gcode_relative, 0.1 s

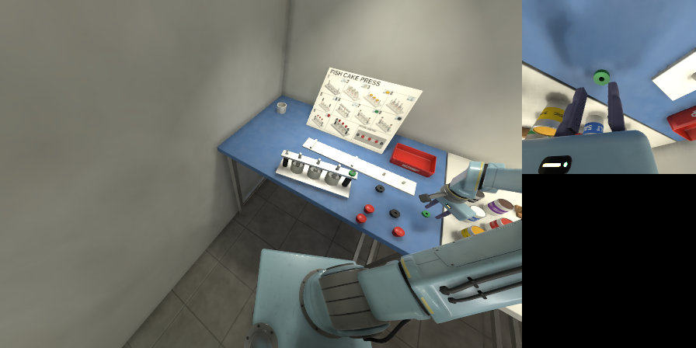R 398 -400 42, 1 0 -100, 90 44 1, 33. Camera 14 194 637, 61 8 -79, 13 -99 0

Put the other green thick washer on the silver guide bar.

G91 G1 X1.8 Y-0.1 Z-7.0 A0.0 B0.0 C-0.4 S33.1
